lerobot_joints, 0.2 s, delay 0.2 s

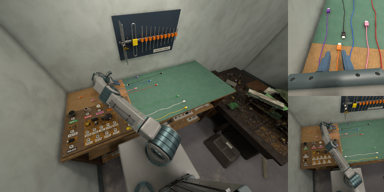R joints -31 83 -36 35 -10 74 -75, 762 104 53, 16 -70 -69, -98 -21 -2, 28. Torso joints 521. Base. Camera -6 123 746, 58 -23 -78, -37 -93 0
{"j1.pos": -31.1, "j2.pos": 83.2, "j3.pos": -36.1, "j4.pos": 34.6, "j5.pos": -9.9, "j6.pos": 73.6, "j7.pos": -75.1, "grip.pos": 25, "t1.pos": 520.7, "forward.pos": 0.0, "left.pos": 0.0, "turn_left.pos": 0.0}

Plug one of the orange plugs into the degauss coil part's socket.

{"j1.pos": -30.2, "j2.pos": 82.9, "j3.pos": -35.7, "j4.pos": 41.2, "j5.pos": -10.4, "j6.pos": 66.8, "j7.pos": -75.5, "grip.pos": 25, "t1.pos": 520.7, "forward.pos": 0.0, "left.pos": 0.0, "turn_left.pos": 0.0}
